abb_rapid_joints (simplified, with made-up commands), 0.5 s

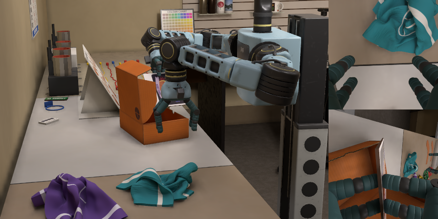R joints 69 76 -63 112 135 -81 -68, 380 -183 197, -21 74 -64, -12 64 76, 0, tips 19 -9 105, 19 4 103, -19 6 103, -19 -7 105. L joints 79 83 -66 125 -83 102 48, 370 324 166, 0 0 -100, 100 8 0, 81, tips 19 49 131, 19 -48 131, -19 -48 131, -19 48 131. Torso joints 651. Base. Camera 458 1659 575, -4 -96 -26, -100 4 -2
T_ROB_R: MoveAbsJ [69.4,75.5,-63.4,112.0,134.7,-80.7,-67.7], v10, fine, tool0;
T_ROB_R: g_MoveTo 0.0;
T_ROB_R: Set_thumb [18.5,-8.8,104.9];
T_ROB_R: Set_index [18.6,4.3,103.4];
T_ROB_R: Set_middle [-18.6,5.8,103.5];
T_ROB_R: Set_ring [-18.6,-6.9,104.6];
T_ROB_L: MoveAbsJ [79.3,82.6,-65.5,124.9,-83.1,102.1,47.5], v10, fine, tool0;
T_ROB_L: g_MoveTo 80.7;
T_ROB_L: Set_thumb [18.8,48.7,131.1];
T_ROB_L: Set_index [18.6,-48.1,130.9];
T_ROB_L: Set_middle [-18.6,-48.3,131.0];
T_ROB_L: Set_ring [-18.6,48.5,131.3];
Set_torso [651.3];
Set_base [0.0,0.0,0.0];

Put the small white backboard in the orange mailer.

T_ROB_R: MoveAbsJ [83.1,66.2,-91.0,106.2,134.1,-66.9,-78.4], v300, fine, tool0;
T_ROB_R: Set_thumb [18.5,-1.8,98.8];
T_ROB_R: Set_index [18.6,-5.5,95.6];
T_ROB_R: Set_middle [-18.6,-5.2,94.4];
T_ROB_R: Set_ring [-18.6,7.7,88.5];
T_ROB_L: MoveAbsJ [85.9,82.9,-71.6,124.8,-82.1,102.0,47.5], v60, fine, tool0;
T_ROB_L: g_MoveTo 80.6;
T_ROB_L: Set_thumb [18.9,48.9,131.1];
T_ROB_L: Set_index [18.6,-48.5,130.9];
T_ROB_L: Set_middle [-18.6,-49.1,131.4];
T_ROB_L: Set_ring [-18.6,48.9,131.0];
Set_torso [646.9];
Set_base [0.1,0.0,0.0];
